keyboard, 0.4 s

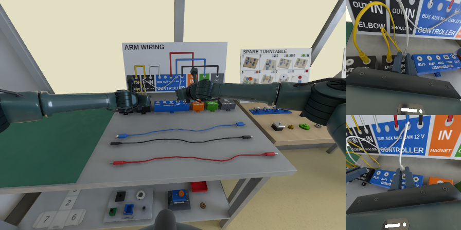R 36 289 583, -38 47 79, 90 0 43, 11. L -139 316 573, 19 47 86, 98 0 -21, 11. Base. Camera 375, 0 59 81, 100 0 0

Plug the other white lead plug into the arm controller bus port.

R> x10 L> z10
